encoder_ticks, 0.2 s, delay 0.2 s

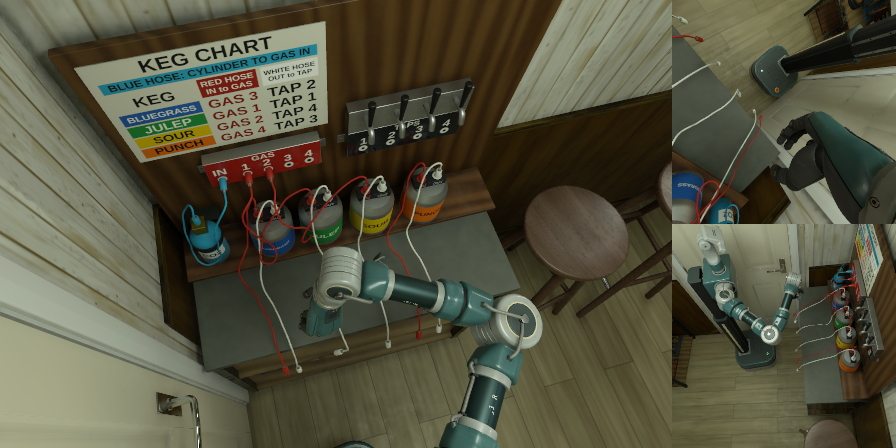R joints 79 51 -65 113 -79 94 53, 482 -110 1109, 55 33 -76, -82 6 -57, 32, tips 15 23 124, 24 70 125, 6 70 126, -10 40 66, -21 39 60. Torso joints 760. Base. Camera 227 -66 2057, 39 -16 -91, -37 -93 0
2952,2628,1305,3330,1150,3116,2656,32,15,23,124,24,70,125,6,70,126,-10,40,66,-21,39,60,760,0,0,2048

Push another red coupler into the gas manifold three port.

2846,2684,1303,3442,1187,2986,2846,32,15,24,124,24,70,125,6,70,125,-10,41,66,-21,39,60,760,0,0,2048
